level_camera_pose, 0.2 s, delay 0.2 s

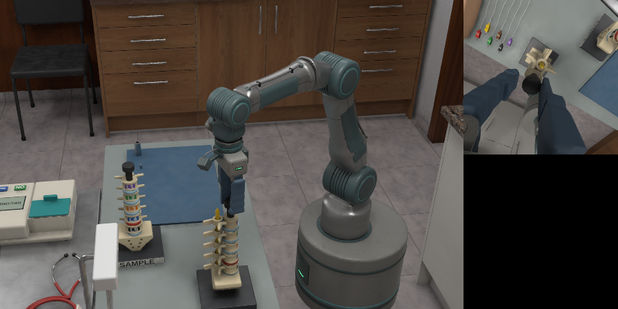R -5 905 1254, 0 100 0, -40 0 92, 40. Base. Camera 2044, 0 53 85, 100 0 0
R499726564500600500460500592040 B500500500

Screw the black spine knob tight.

R500726563499600500487500599015
